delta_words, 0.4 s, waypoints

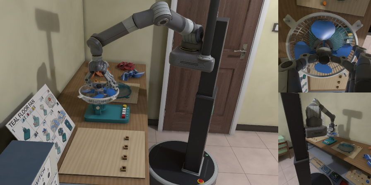R -211 607 1359, 6 100 0, 100 -6 1, 34, tips 0 -30 158, 30 96 176, 0 27 160, -30 105 172. Base. Camera 805, 2 42 91, 100 -6 0

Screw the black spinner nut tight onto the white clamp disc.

R away 2 ccw 49 open 8t500497500i500527484m500504501r500512492 B500500500
